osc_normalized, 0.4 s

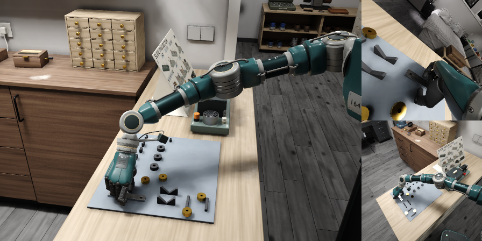R 722 -186 3, 2 0 -100, 54 84 1, 18, tips 17 24 106, 17 70 107, 6 43 74, -10 40 66, -21 39 60. Base. Camera 865 575 695, -33 -81 -49, -93 36 2

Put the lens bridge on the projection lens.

[0.000, 0.000, 0.000, 0.000, 0.000, 0.000, 0.80, 0.003, 0.016, -0.001, 0.001, -0.033, 0.004, 0.000, 0.000, 0.000, 0.000, 0.000, 0.000, 0.000, 0.000, 0.000, 0.000, 0.000, 0.000]
